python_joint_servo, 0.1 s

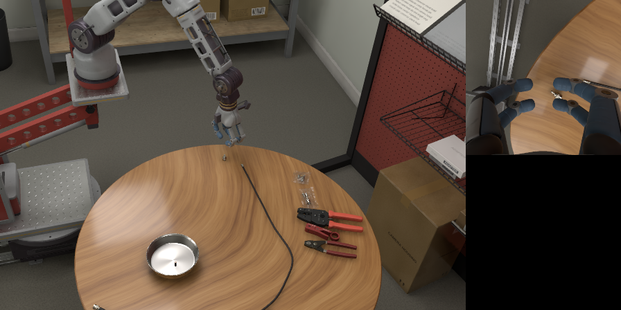R joints 48 43 99 3 36 21, 698 -432 52, 5 0 -100, 31 -95 2, 28, tips 18 -22 130, 18 22 130, -18 22 131, -18 -22 131. Torso joints 366. Camera 230 -1805 1256, 25 71 -66, 95 -30 5
arm.servo_j([0.837, 0.758, 1.731, 0.057, 0.621, 0.374])
arm.gripper.move(0.028)
arm.move_thumb(0.018, -0.022, 0.130)
arm.move_index(0.018, 0.022, 0.130)
arm.move_middle(-0.018, 0.022, 0.131)
arm.move_ring(-0.018, -0.022, 0.131)
torso.move(0.366)

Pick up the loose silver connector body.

arm.servo_j([0.845, 0.772, 1.718, 0.051, 0.627, 0.205])
arm.move_index(0.018, 0.022, 0.131)
arm.move_ring(-0.018, -0.021, 0.130)
